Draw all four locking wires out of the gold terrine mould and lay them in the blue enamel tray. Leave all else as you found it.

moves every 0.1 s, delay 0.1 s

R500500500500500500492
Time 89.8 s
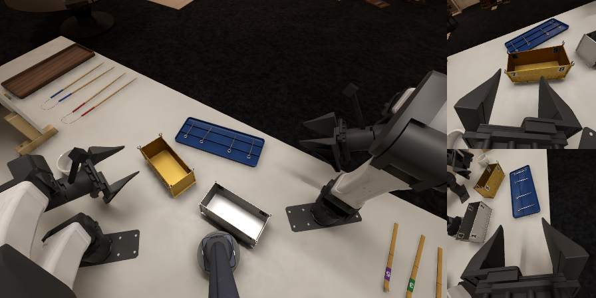C556 R551612341420554526538513592075 L439621326562547563551537422075

R499500500503498500500 L495495501500498503500
R498499501507494499489 L486486502501495507500
R494499501515487498500 L472482505501489508500
R489498502524479497488 L459483508502483507500
R483497501531474496500 L450488508502477504500
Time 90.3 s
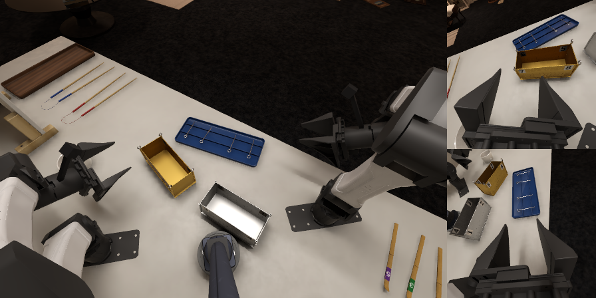C556 R550612341418552523528501596046 L432617327552551569556541428075

R479496501535471495485 L447493506501473498500
R474497498537469495500 L454495503501474494500
R470499497539468495495 L465495501501478492500
R466501494538469496500 L479496500501485494500
R462500491539469496500 L490499500501492496500
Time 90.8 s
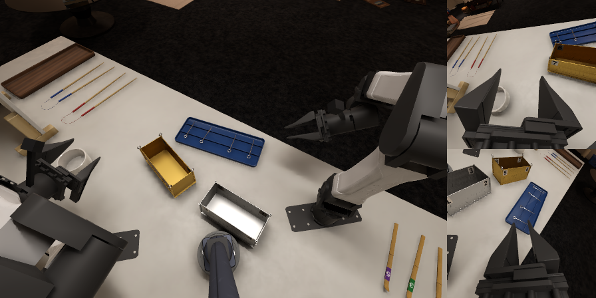C556 R538611341413549511480447582024 L412614329525548584580538455075

R459500488539470497500
R456501487540469497500
R454504485539470497500
R454506484538470497500
R455507483538470497500
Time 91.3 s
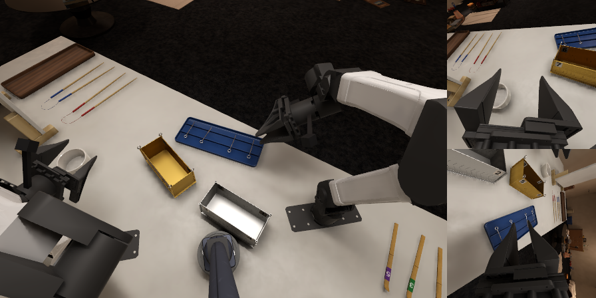C556 R518612335414551499450415518024 L410614329522548585583537458075

R457506483538470498500
R457506483539470498500
R457505485540470499500
R459504486540470500500
R462505485540469500500
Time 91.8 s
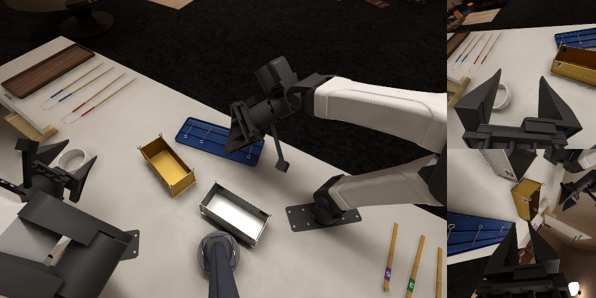C556 R498615328418557492457430443024 L410614329522548585583537458075

R467506485539470500500
R472506488537472500500
R476507492535473501500
R481507495532475501500
R487505497525481501500
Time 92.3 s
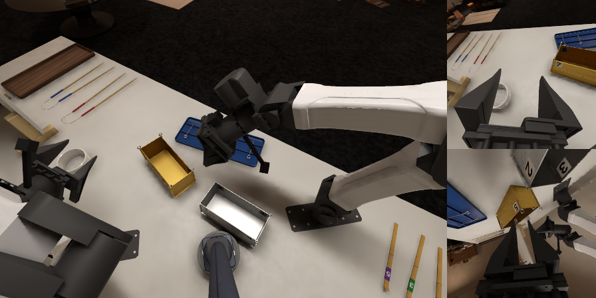C556 R484619322423563491498484401024 L410614329522548585583537458075

R491502499517487501500
R494500501510493501500
hold
R498500501502499501500
hold
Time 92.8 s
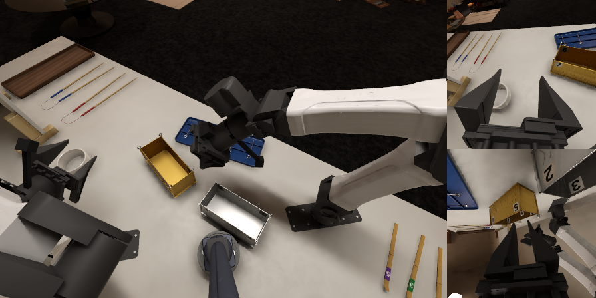C556 R482619322424564492510499400024 L410614329522548585583537458075

hold
R496503498500499500500
R491507497500499501500
R486512496500498501500
R484515496499498501500
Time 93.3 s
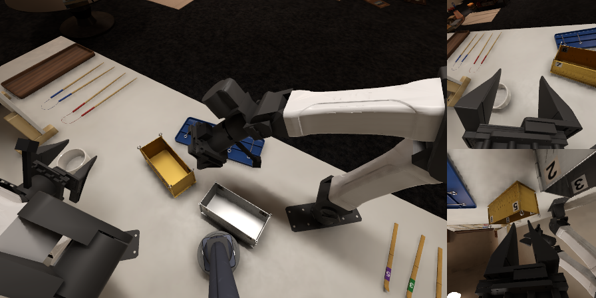C556 R480620322423563492511500401024 L410614329522548585583537458075

R485515498499499501500
R488512499499499501500
R493508499
R497505499
hold
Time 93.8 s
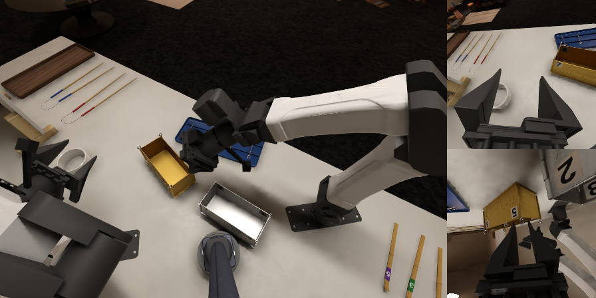C556 R474625321422562490512499401024 L410614329522548585583537458075

R500502498499500500476
hold
hold
hold
hold
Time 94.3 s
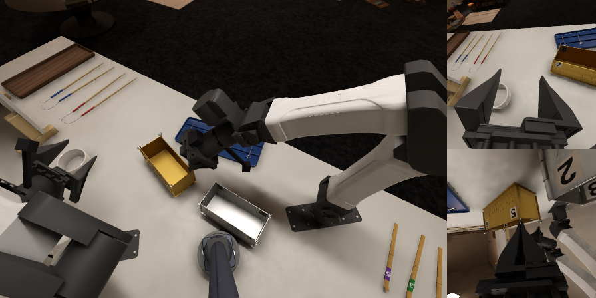C556 R474625321422562490512499401002 L410614329522548585583537458075

hold
R499495498499499499509
R499488498498499498500
R499479499
R498474498
R499468497
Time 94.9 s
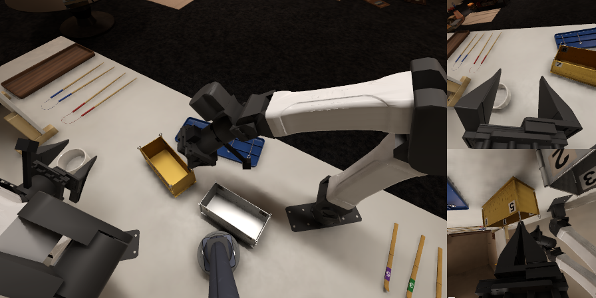C556 R474621321423563489513497401002 L410614329522548585583537458075

R499463499
R500464499
R500470498
R500482497
hold
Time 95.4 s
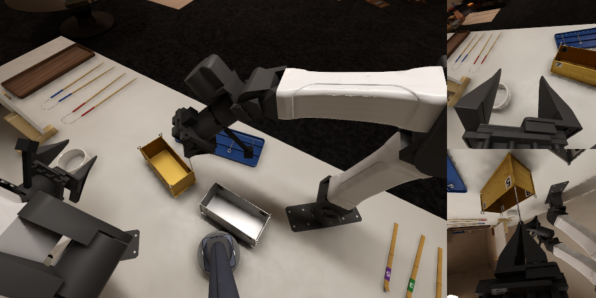C556 R474607321423563488513497401002 L410614329522548585583537458075

hold
hold
R501496501494505498490
R504495506488511494500
R509499516479519489500
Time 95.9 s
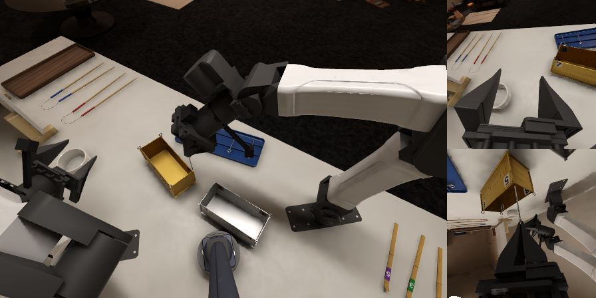C556 R475606321424564489509493401002 L410614329522548585583537458075

R515507528472526485500
R521516539468530483500
R525521545467531482500
R528523550468531482500
R530523552469531482500
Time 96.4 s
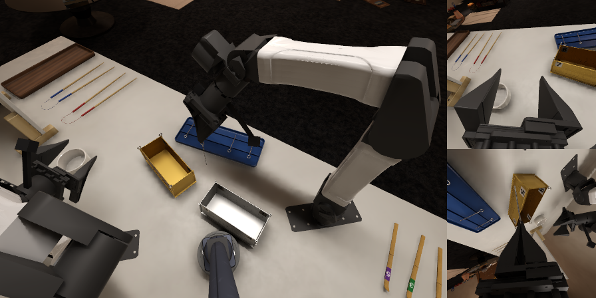C556 R485613339438577486457452424002 L410614329522548585583537458075

R531527552469532483500
R530532550469532483500
R528534546469532482500
R525534542469532481500
R521531534469532481500
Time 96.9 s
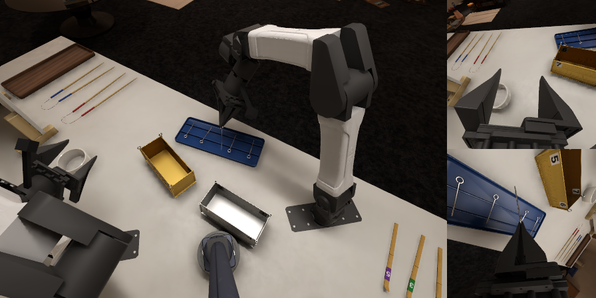C556 R497626360450583476420445476002 L410614329522548585583537458075

R516529525471530482500
R509522514479523486500
R504515506486515490500
R502508502493508495500
hold
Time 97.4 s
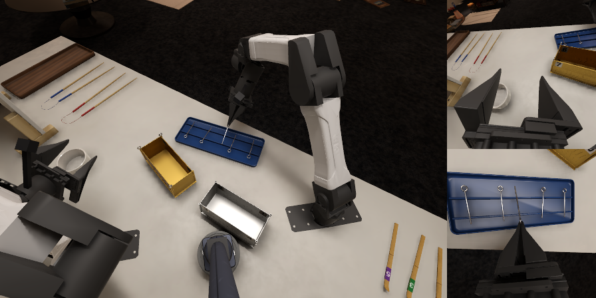C556 R502636368457583464410465526002 L410614329522548585583537458075

R501502500498501499500
R501502500
hold
R500502501
R500504501
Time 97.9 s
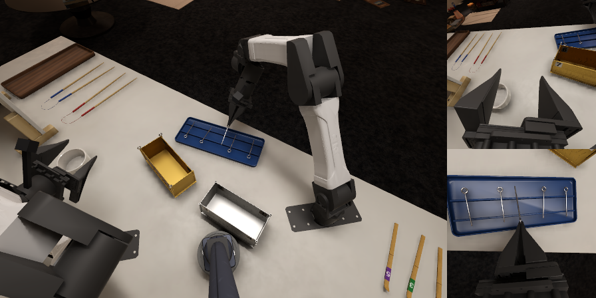C556 R502636368458583463410466527002 L410614329522548585583537458075

R500508501499502501500
R500513502499503502500
R500517500498502502500
R500514500498502502500
R499510500498501501510
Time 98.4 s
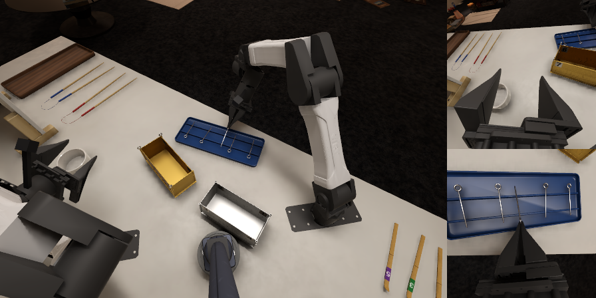C556 R502641369455581463411464530002 L410614329522548585583537458075

R500506500499501501508
hold
R500503500
hold
hold
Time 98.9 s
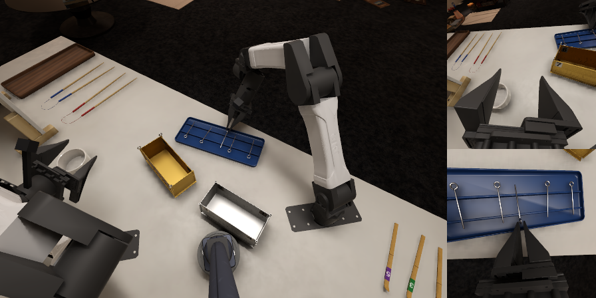C556 R502642368454581463412464530009 L410614329522548585583537458075

hold
R500498500504496503500
R499492498510491506500
R494483495519484511500
R485474490527477515508
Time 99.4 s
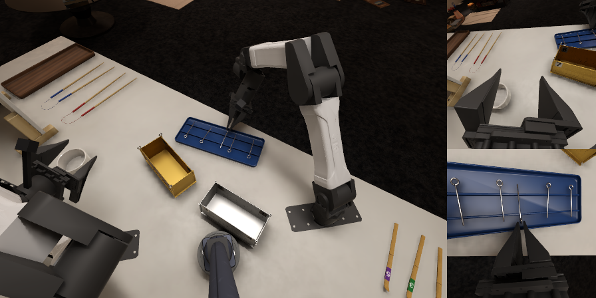C556 R501640368453582467412456517009 L410614329522548585583537458075

R472471486533472518500
R461472484535471518514
R453474483535471517500
R448474483535471517500
R443475482535471516500
